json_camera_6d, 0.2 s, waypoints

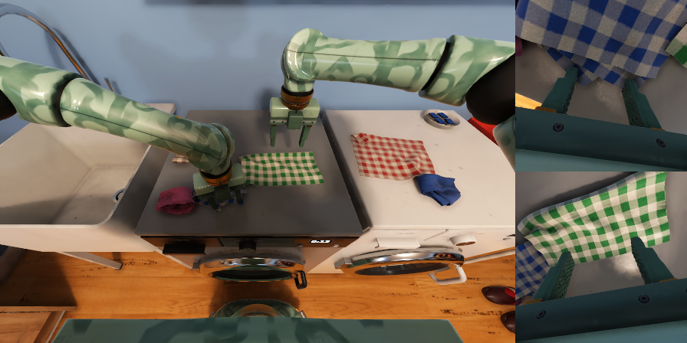R 84 -85 489, -1 62 78, 100 2 0, 71. L -87 83 480, 1 63 78, 95 -25 19, 56. Base. Head 0 52. Camera 1297, 0 -62 -78
{"right": {"position": [0.084, -0.085, 0.489], "rotation": [0.012, -0.783, 0.622, 1.000, 0.017, 0.001], "gripper": 0.071}, "left": {"position": [-0.087, 0.083, 0.480], "rotation": [-0.311, -0.738, 0.599, 0.950, -0.246, 0.190], "gripper": 0.056}, "base": [0.000, 0.000, 0.000], "head": [0.001, 0.902]}

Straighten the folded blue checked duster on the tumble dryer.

{"right": {"position": [0.084, -0.085, 0.489], "rotation": [0.013, -0.783, 0.622, 1.000, 0.017, 0.001], "gripper": 0.071}, "left": {"position": [-0.086, 0.088, 0.487], "rotation": [-0.310, -0.739, 0.598, 0.951, -0.246, 0.189], "gripper": 0.056}, "base": [0.000, 0.000, 0.000], "head": [0.004, 0.902]}
